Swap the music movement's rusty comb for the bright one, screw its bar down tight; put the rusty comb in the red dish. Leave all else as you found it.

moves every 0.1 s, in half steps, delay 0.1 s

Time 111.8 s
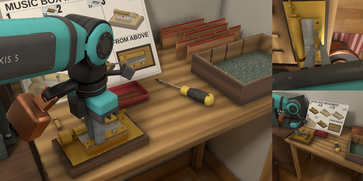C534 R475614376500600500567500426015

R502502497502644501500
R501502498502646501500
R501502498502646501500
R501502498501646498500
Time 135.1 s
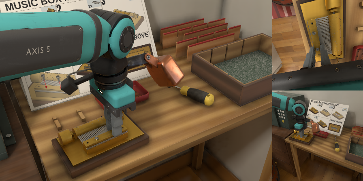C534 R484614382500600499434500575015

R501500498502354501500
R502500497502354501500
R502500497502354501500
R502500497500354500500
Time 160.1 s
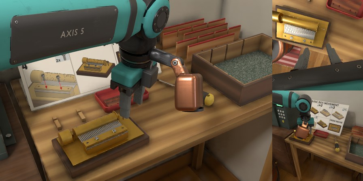C534 R494603388490599508549498587047

R582512547543382502500
R582512547545382498500
R582512547550384494500
R581512548553386491500
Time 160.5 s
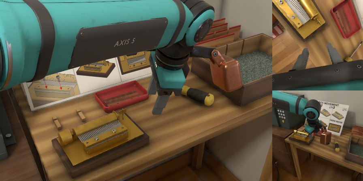C534 R508605397477595520477474594052

R582512547560388488500
R583512548562388485500
R585512549566388482500
R585510549570390478500
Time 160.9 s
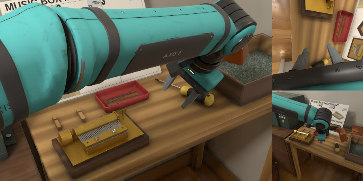C534 R520607404467589530430455556052

R587512550574392476500
R587510550580394472500
R587510550582398469500
R585510549583404467500
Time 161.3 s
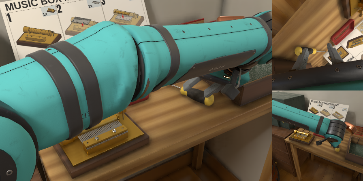C534 R535608414455579542411461477052

R573508542572420470500
R557508533561438475500
R535504520539462483500
R518502508
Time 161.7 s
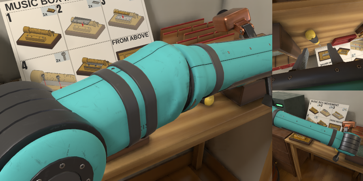C534 R547610421447569549429494430052

hold
hold
hold
R486506492504506505518
R473512487510514510540
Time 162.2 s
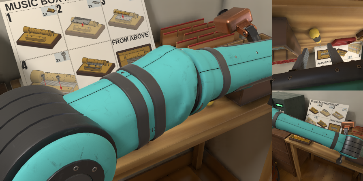C534 R548610422446567550432500427052

R466518487518518517500
R470524492524516523500
R476530502528510528500
R482532508531506530500
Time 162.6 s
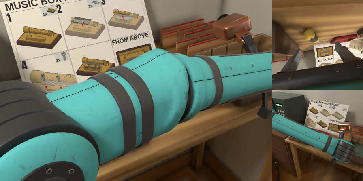C534 R544612420445558560426500432092

R484532512533502531500
R487528511534502529500
R487526511531500527500
R490524510527500522500
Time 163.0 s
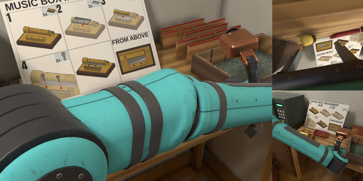C534 R541617422439537570425500434092

R489526512518500517500
R489526512
R486528513504500505500
R486530513
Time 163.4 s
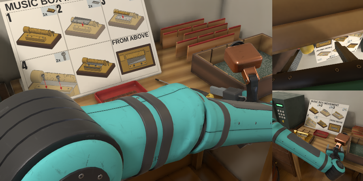C534 R539621424436522573425500434092

R491524508
R495514504
hold
hold
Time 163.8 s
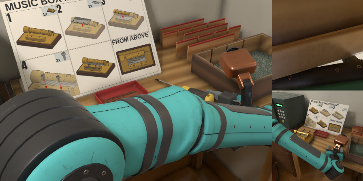C534 R537625426435521573425499434092

hold
R501500498500500500460
R501500498502500501460
R501500498502500501460
R501502498500500500460
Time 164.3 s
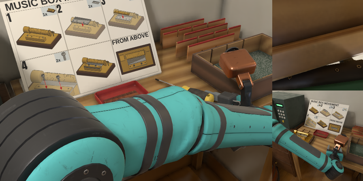C534 R537625426435521573425499434070

R499502497500500500460
R499500497500500500490
R499486497500500500490
R501460498500500500490
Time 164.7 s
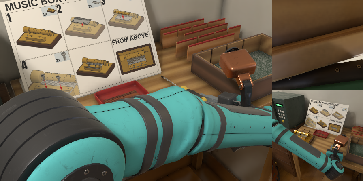C534 R537625426436520574425499434035

R501428498
R502406497
R502402497
R502412497
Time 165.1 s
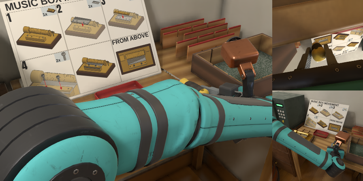C534 R537618427435521573425499434035

R501436498
hold
hold
R499496497
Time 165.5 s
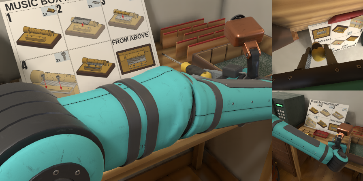C534 R537604427436521574425499434035

hold
hold
hold
R501526498
R501552498
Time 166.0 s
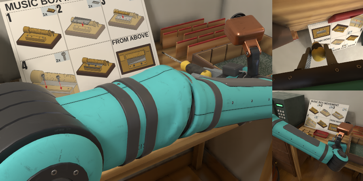C534 R537604426436521574425499434035

R501580498
R501590498
R500584496
R500570496
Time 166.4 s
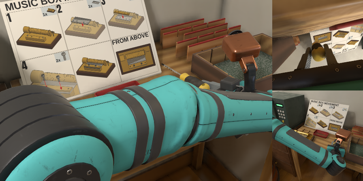C534 R537616427436521574425499434035

R499550497
R499534497
R501520498
R501510498500498500515
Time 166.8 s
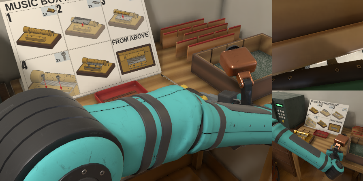C534 R537624426436521574425499434035

R501504498500498500513
hold
hold
hold
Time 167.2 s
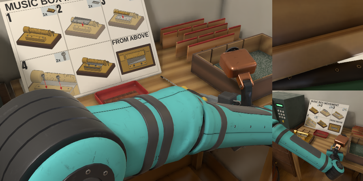C534 R537625426435521573425499434035

hold
R501500498500502500500
R503500499500510500500
R504500500500518500500
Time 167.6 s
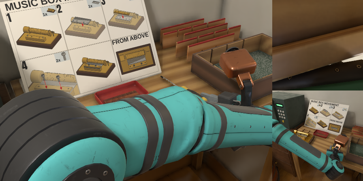C534 R537625427435521573425499434048

R504500500500522500500
R504502500500522500500
hold
hold
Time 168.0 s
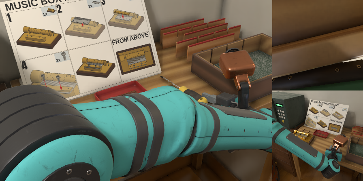C534 R538625427444521580418499443048

R501500498500504500500
hold
hold
hold
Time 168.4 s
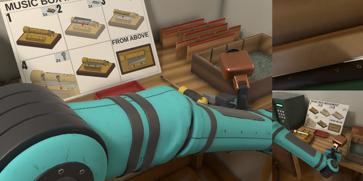C534 R538625427446521582416499445048

R498502499501498498500
R496500500501498498460
R496500500503498499460
R497500501502500501460
R498500499500500500490
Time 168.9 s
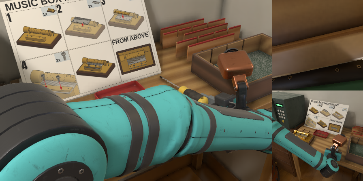C534 R537625427446521581417500444033

R499496497500500500490
R499472497500500500490
R501446498
R501416498
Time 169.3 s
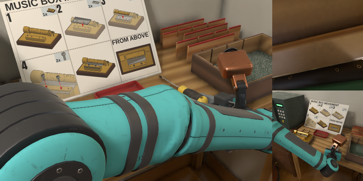C534 R537624427446521581417500444033

R501400498
R500406496
R500424496
R502452497
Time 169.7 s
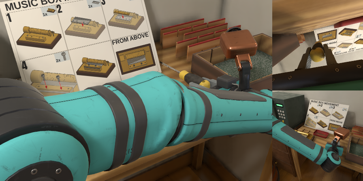C534 R537612428446521581417500444033

R501476498
R501492498
hold
hold
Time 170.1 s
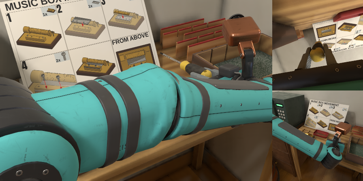C534 R537604427446521581417500445033

R487482474491500492500
R472462449479500484500
R452438422465500473500
R443426407456500468500
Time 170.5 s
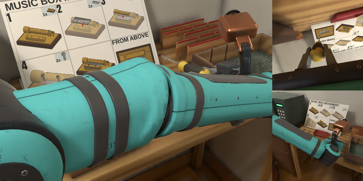C534 R534601423447529580417500444033

R436422403451500465500
R431422403451500465500
R425420406449498464500
R418422409449498464500
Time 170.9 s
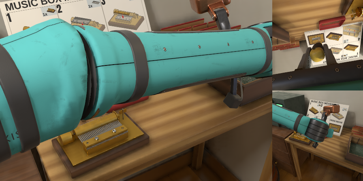C534 R524588408455558568417501444033

R412426413446498462500
R407430417447500460500
R399434419443500458500
R394440423443498458500
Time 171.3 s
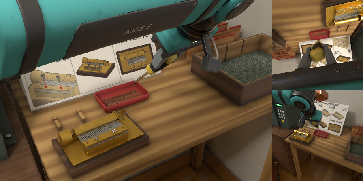C534 R509576394471584546418502443033

R388448426441498459500
R381456430439498458500
R378466432437498457500
R381478439439498458500
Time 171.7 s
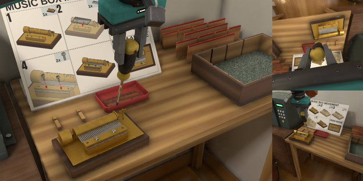C534 R491568382493599514419503441033

R407504454453500469500
R437528469470500480500
R469534482
hold
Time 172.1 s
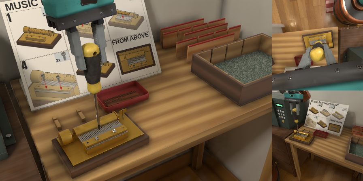C534 R476569375511599489419502441033

hold
R499502497
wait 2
R498508499
R498514499
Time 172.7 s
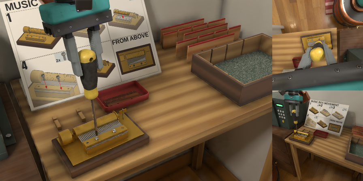C534 R475570375511599488420502441033

R498518499
R499520497498502499500
R502518497500516500500
R502516497500534500500
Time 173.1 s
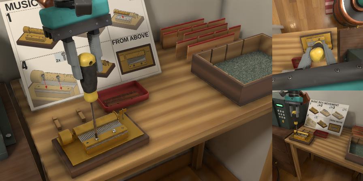C534 R475573375511599488420502441033

R502516497500552500500
R501516498500562500500
R501514498498568499500
R502514497500570500500
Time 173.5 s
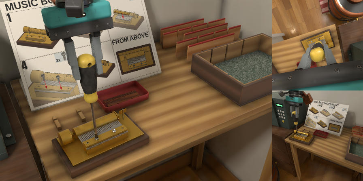C534 R474573375508599486408502461033

R502514497500570500500
R502516497500570500500
R502516497500570500500
R502516497498570499500
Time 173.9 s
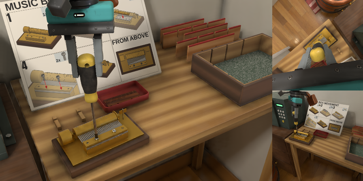C534 R474573375502599484400501495033

R502514497500572500500
R501514498498572499500
R502512497498572499500
R501512498498570499500
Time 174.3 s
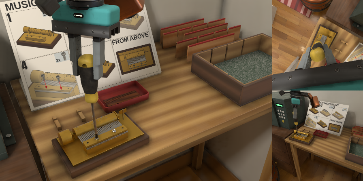C534 R474573375495599485406501534033

R502512497500570500500
R502512497500572500500
R500512496500572500500
R501512498497572501500
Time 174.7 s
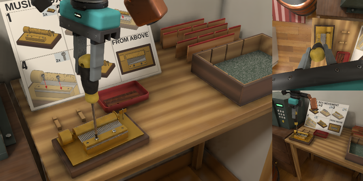C534 R474573375489599488430500571033

R501512498497572501500
R501512498497570501500
R501512498497558501500
R500512496497544501500
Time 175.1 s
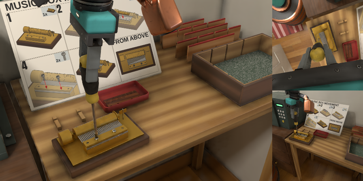C534 R474573375485599494462500592033

R501512498497534501500
R502512497497530501500
R502512497499528502500
R502512497499528502500
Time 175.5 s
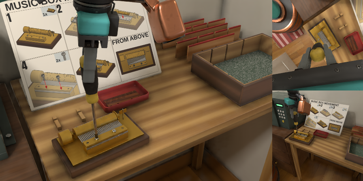C534 R474573375484599497480500598033

R502512497499528502500
R501512498497528501500
R501512498497528501500
R501512498497528501500
